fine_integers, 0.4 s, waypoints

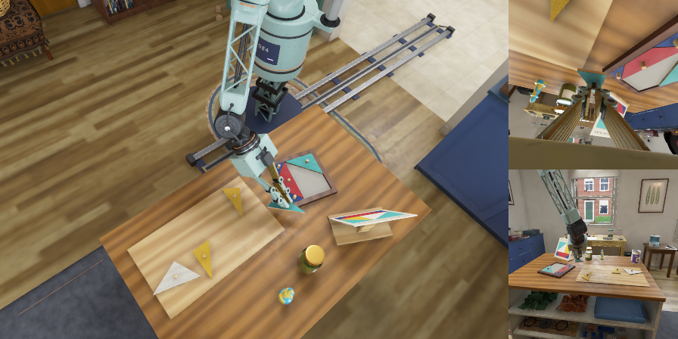R 795 447 104, 4 69 -72, -100 6 0, 9. Base. Camera 1285 527 1099, -46 -20 -86, -52 85 9
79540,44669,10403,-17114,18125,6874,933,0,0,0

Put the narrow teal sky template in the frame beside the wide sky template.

75845,46634,10460,-11833,21232,4737,725,-11,7,-2
